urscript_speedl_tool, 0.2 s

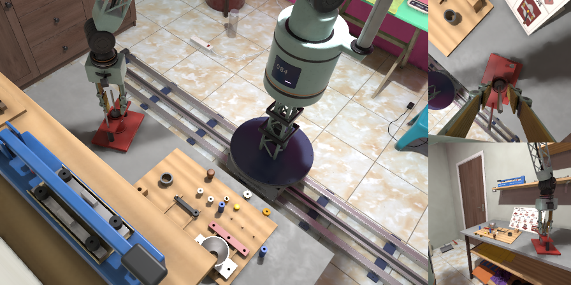R -306 1119 977, 0 100 0, -100 0 6, 48. Camera 1262, 6 80 59, 100 -7 0

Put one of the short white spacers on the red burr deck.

speedl(in_tool([-0.003, 0.002, -0.181, 0.00, 0.00, 0.00]), a=5)
rq_move(186)
